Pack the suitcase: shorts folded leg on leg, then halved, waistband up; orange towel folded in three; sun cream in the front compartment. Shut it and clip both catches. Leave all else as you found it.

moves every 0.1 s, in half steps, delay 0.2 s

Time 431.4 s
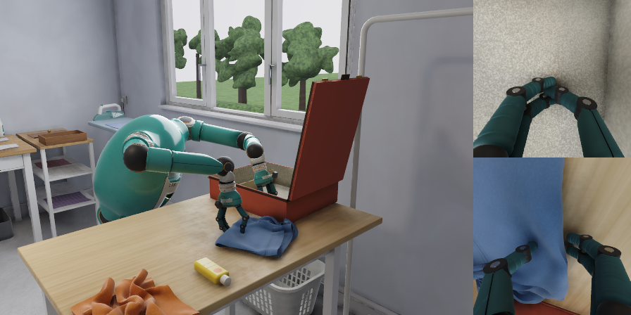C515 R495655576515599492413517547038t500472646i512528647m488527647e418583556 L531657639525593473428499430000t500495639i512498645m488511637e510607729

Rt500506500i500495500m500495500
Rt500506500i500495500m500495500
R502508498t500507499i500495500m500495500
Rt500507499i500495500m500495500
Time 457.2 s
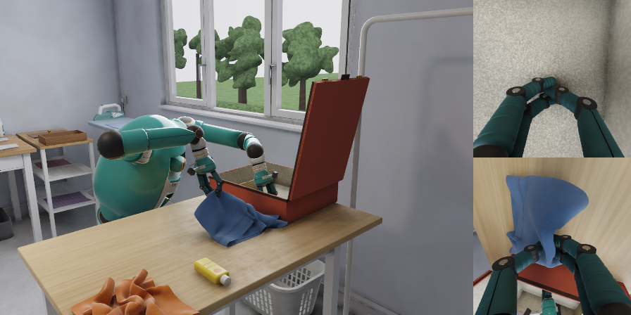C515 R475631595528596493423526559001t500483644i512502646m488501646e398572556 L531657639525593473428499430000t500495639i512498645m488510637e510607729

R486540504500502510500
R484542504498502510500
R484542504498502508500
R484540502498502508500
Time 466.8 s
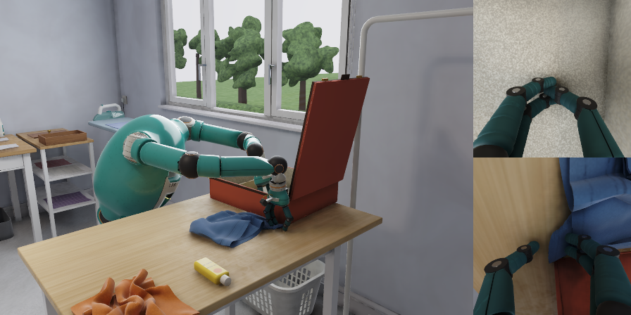C515 R536656585506599509435497576040t500471646i512528646m488528647e459596580 L531657639525593473428499430000t500495639i512498645m488510637e510607729

Ri500500501
R504508498
hold
R502510498i500499501
hold
R504510498
Ri500500501
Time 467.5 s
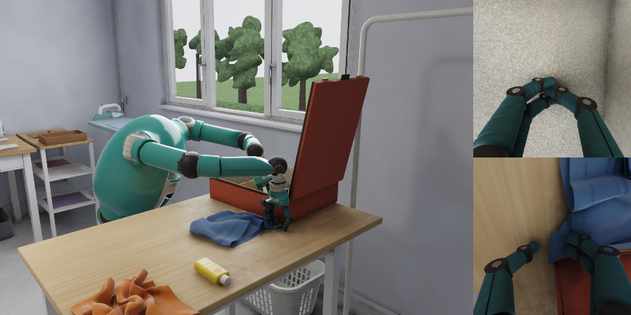C515 R536656585506599509435497576039t500471646i512528646m488528647e459597580 L531657639525593473428499430000t500495639i512498645m488510637e510607729

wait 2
Rt500505500i500495501m500495500
R504508498
Rt500505500i500495500m500495500
Rt500505500i500494500m500495500
Rt500505500i500494500m500495500
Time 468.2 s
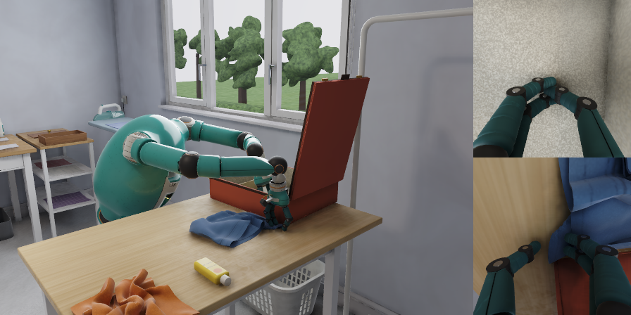C515 R536655585506599509435497576031t500476646i512526647m488523647e459596580 L531657639525593473428499430000t500495639i512498645m488510637e510607729

Rt500505500m500495500
R504508496t500505500i500494500m500495500
Rt500505500i500494500m500495500
Rt500505500i500494500m500495500
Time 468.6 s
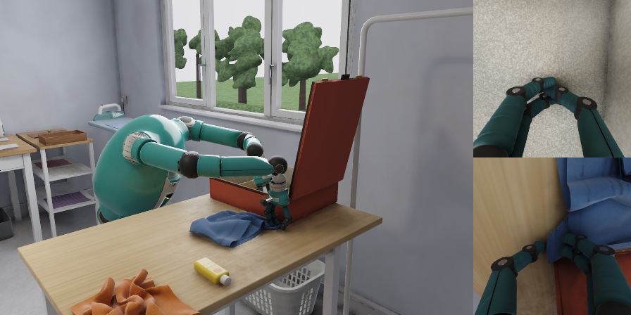C515 R536655585506599509435497576022t500481645i512523647m488518647e459596580 L531657639525593473428499430000t500495639i512498645m488510637e510607729

Rt500505500i500494500m500494500
R504508498t500505500i500494500m500494500
Rt500505500i500499500m500494500
R504508496t500505500m500493500
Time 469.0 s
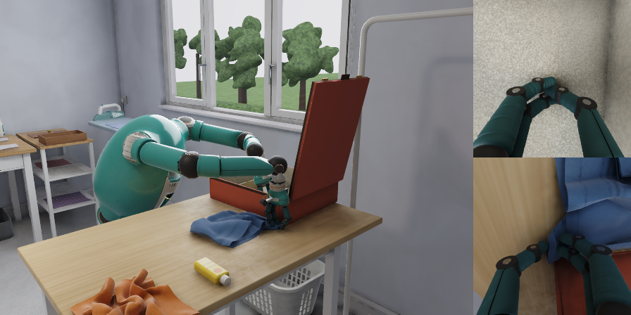C515 R536655585506599509435497576012t500487646i512519647m488513647e459596580 L531657639525593473428499430000t500495639i512498645m488510637e510607729

Rt500506499m500493499
Rt500507499m500491498
Rt500503499i500498500m500495498
Rt500512494i500489497m500489495
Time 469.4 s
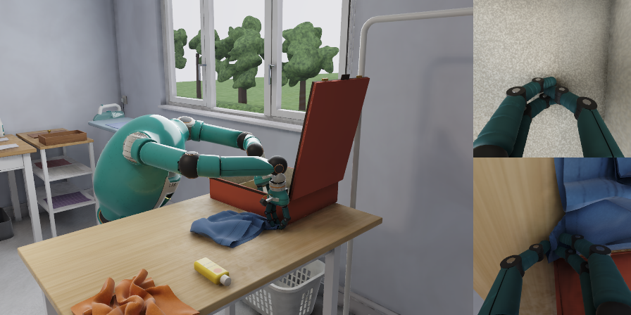C515 R536655585506599509435497576005t500491646i512519647m488508648e459596580 L531657639525593473428499430000t500495639i512498645m488510637e510607729

Rt500522488i500481493m500481491
Rt500527482i500477490m500476487
Rt500525484
hold
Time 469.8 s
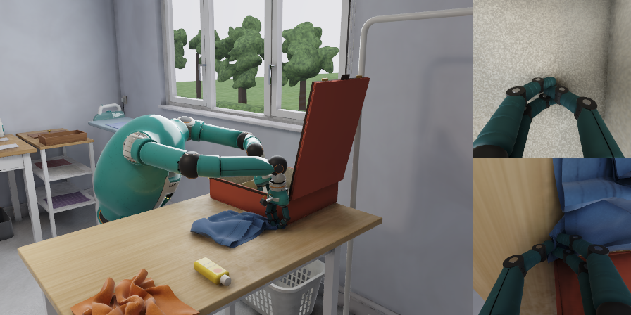C515 R536656585506599509435497576000t500496644i512511645m488506647e459596580 L531657639525593473428499430000t500495639i512498645m488510637e510607729

R502508496
hold
hold
hold
R502510496
hold
R502508496
hold
hold
hold
hold
hold
hold
R502510496
hold
hold
hold
R502508496
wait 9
R504508496502500496500
R504506496506500492500
R504506496510502488500
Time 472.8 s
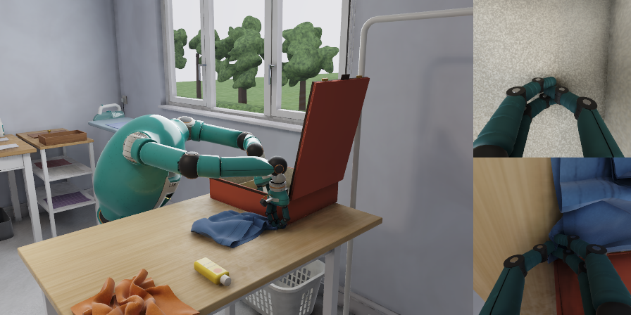C515 R536656585508599509435498576000t500496644i512511645m488506647e458597579 L531657639525593473428499430000t500495639i512498645m488510637e510607729

R504504496512502484500
R506502496513500482500
R506502498513500482500
R506502498514500484500
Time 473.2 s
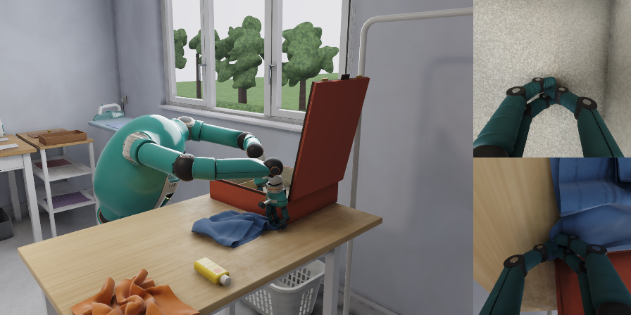C515 R537655585517597516435499576000t500496644i512511644m488506647e452598573 L531657639525593473428499430000t500495639i512498645m488510637e510607729

R506500498512500486500i500484493
R506502498510500488500
R506502500506500492500
R504502498504500496500
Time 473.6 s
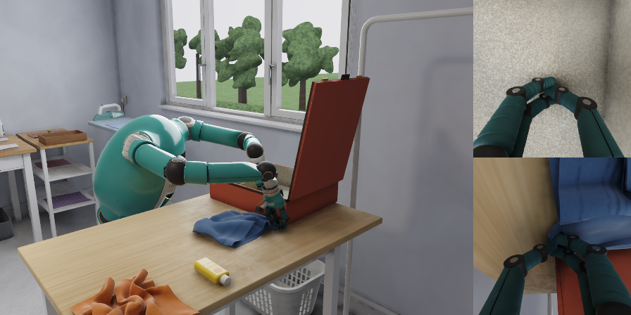C515 R537655585528593524435500576000t500496644i512511644m488506647e447600569 L531657639525593473428499430000t500495639i512498645m488510637e510607729

hold
hold
hold
L502534508
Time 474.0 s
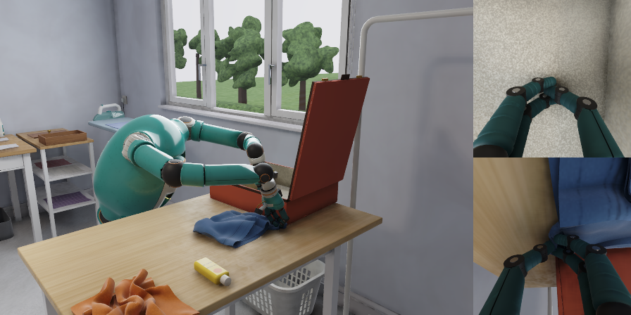C515 R538655585531591526435500576000t500496644i512511645m488506647e446600569 L531657639525593473428499430000t500495639i512498645m488510637e510607729

L502524506
L502516506t500506504i500499500m500488508
L500506506t500509506i500497501m500486509
L500496504
R502502500 L502490502
